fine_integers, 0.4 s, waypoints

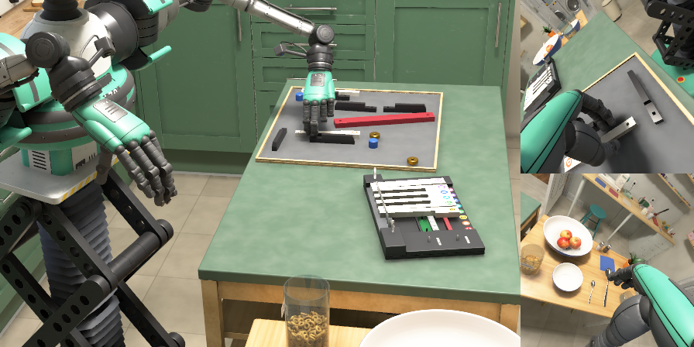R 403 -332 339, 1 0 -100, 100 1 1, 96, tips 15 -12 123, 21 106 124, 4 106 125, -13 107 122, -28 104 102. L 279 563 31, 0 0 -100, -32 95 0, 20, tips 15 -29 125, 24 -64 126, 6 -64 125, -10 -40 66, -22 -39 60. Base. Camera 1086 -1215 915, -42 78 -46, 89 45 -4
40267,-33167,33895,22104,22292,88,9600,1496,-1205,12306,2110,10566,12423,396,10633,12532,-1253,10669,12162,-2814,10437,10222,27940,56275,3069,-5041,31002,48,2025,1545,-2901,12466,2370,-6438,12559,594,-6413,12498,-976,-4046,6610,-2156,-3936,5970,0,0,0

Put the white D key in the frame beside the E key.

40246,-33178,33897,22106,22292,86,9600,1492,-1200,12307,2112,10562,12425,393,10631,12533,-1256,10666,12164,-2815,10434,10224,27925,56326,2181,-5053,30981,59,2049,1527,-2857,12458,2367,-6377,12557,592,-6420,12495,-977,-4049,6624,-2118,-3944,5911,3,-12,1
